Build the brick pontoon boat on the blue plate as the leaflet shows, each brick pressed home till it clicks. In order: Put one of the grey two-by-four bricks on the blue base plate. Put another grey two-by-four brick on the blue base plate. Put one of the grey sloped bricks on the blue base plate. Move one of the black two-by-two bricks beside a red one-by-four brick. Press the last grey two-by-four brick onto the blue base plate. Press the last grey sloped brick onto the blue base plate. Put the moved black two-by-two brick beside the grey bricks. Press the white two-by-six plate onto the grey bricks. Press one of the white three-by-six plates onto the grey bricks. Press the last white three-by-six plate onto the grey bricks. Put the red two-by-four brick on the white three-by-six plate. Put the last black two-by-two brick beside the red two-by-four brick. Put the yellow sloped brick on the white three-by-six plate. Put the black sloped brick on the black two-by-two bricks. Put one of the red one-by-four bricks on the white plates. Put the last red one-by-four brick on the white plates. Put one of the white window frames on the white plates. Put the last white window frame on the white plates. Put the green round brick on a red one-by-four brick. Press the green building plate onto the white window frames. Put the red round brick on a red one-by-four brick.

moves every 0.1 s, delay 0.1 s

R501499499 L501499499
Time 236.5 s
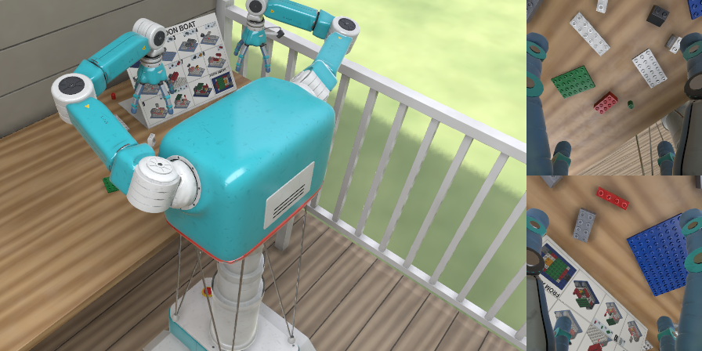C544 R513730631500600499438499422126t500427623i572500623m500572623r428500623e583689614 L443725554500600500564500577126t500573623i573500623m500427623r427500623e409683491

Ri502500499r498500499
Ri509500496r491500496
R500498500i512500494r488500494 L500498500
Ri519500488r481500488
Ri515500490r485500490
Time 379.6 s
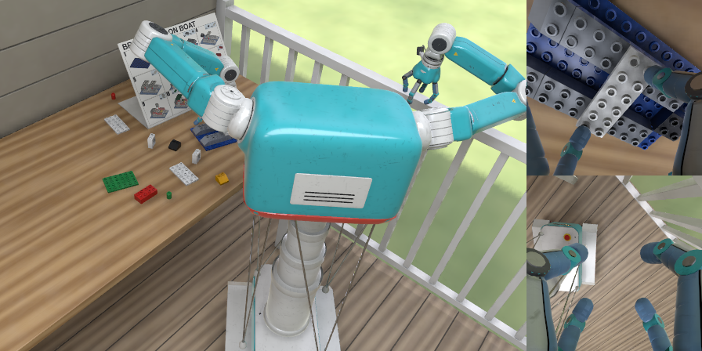C544 R645718583498599512579509439062t500462623i538500623m500537623r462500623e706689544 L493774598500600500466500594069t500541621i597500608m500459621r405500610e441683564

L500508499
L499511499499500501500
L499513499m500500502
L499513499
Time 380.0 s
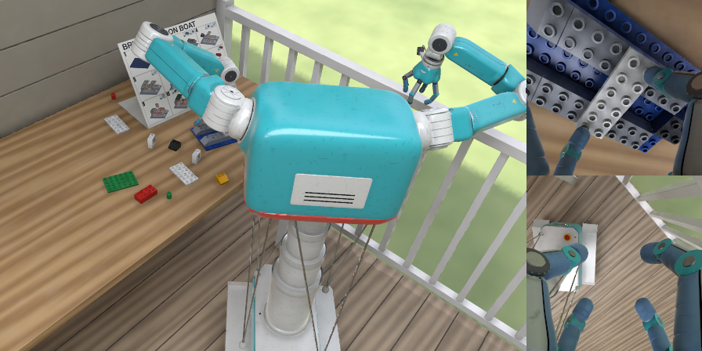C544 R645718582498599512579509439062t500462623i538500623m500537623r462500623e706689544 L493775598499600500466500594069t500541621i597500608m500458620r405500610e441684564

L499515499m500501503
Lt500501501
L499514499t500504503m500499505
L499507499t500505504m500498506
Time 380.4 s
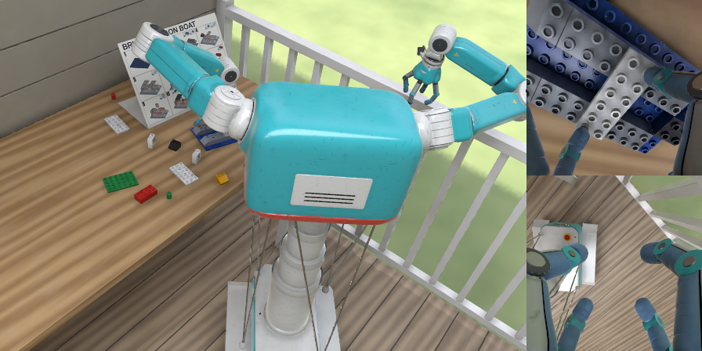C544 R645718582498599512579509439062t500462623i538500623m500537623r462500623e706689544 L493775598499600500466500594069t500540621i597500608m500458620r405500610e441684564

L500500498t500506504
L499495499m500496505
L499492499t500502500m500495503
L500492499t500499499m500495501
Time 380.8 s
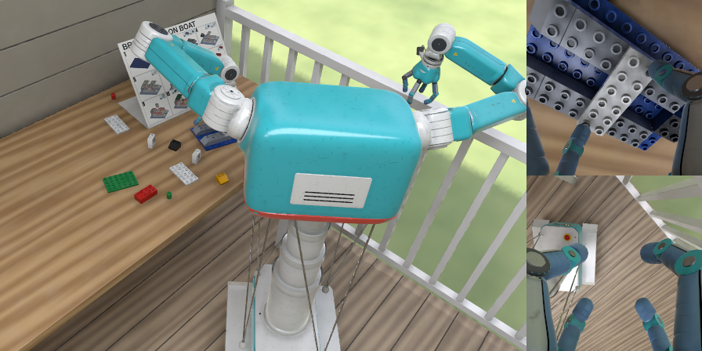C544 R645718583498599512579509439062t500462623i538500623m500537623r462500623e706689544 L493773598499600499466501594077t500546625i597500608m500455626r405500610e441683564

Lm500500498
Lt500499499
L500499499m500501498
L500497499t500506500m500494499
L500487499t500514500m500486499
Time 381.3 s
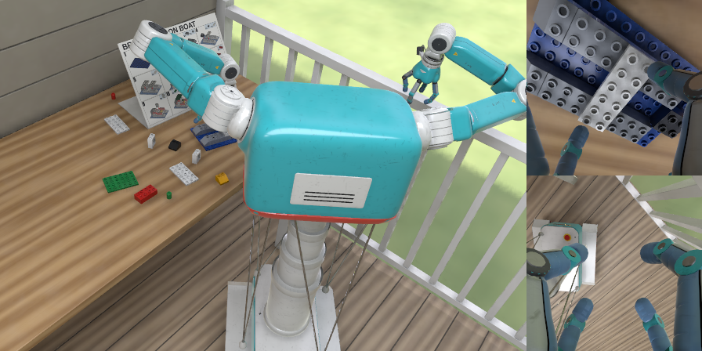C544 R645718583498599512579509439062t500462623i538500623m500537623r462500623e706689544 L493772598499600499466500594075t500545623i597500608m500456624r405500609e441682563

L498476497500499499500t500523500m500478499e495485491
L488470487501492499500t500519500m500478499e487479479
L477470475501485500500e479481467
L468478466500481501500t500507499
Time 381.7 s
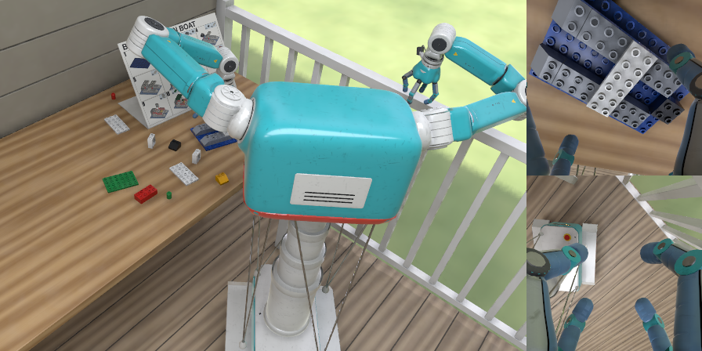C544 R645718583498599512579509439062t500462623i538500623m500537623r462500623e706689544 L490762594500600500459500591121t500568624i597500608m500433623r405500609e435674554

L463488462500479501500
L461494461500479500500t500502500
L460497460500479500500
L460499460501479501500
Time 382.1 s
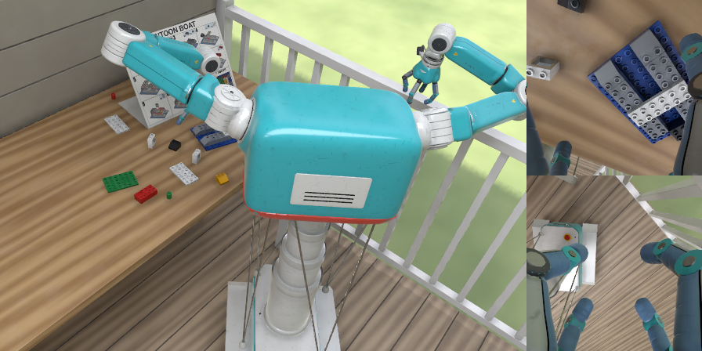C544 R645718583498599512579509439062t500462623i538500623m500537623r462500623e706689544 L474757578499600501433499574126t500572623i597500608m500428623r405500609e424673531

L459499461500479501500
L456499466500479501500
L453499472500480501500
L449499484500480501500
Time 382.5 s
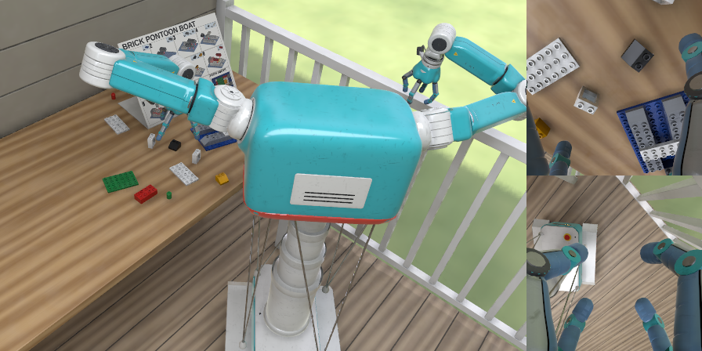C544 R645718583498599512579509439062t500462623i538500623m500537623r462500623e706689544 L458757564498600501415498552126t500572623i597500608m500428623r405500609e420673510

L447499495500479501500
L447499509500479501500
L450499520500479501500
L453499528500479501500
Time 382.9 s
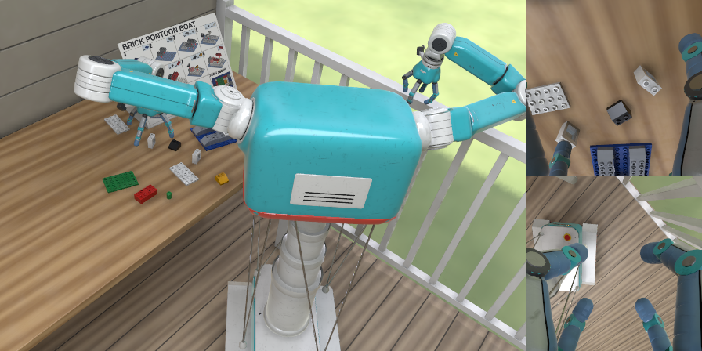C544 R645718582498599512579509439062t500462623i538500623m500537623r462500623e706689544 L432757563497600500402497520126t500572623i597500608m500428623r405500609e421672500

L455498533501479501500
L457499534501480502500
L457501534500479502500
L458505534500479501500e502506543
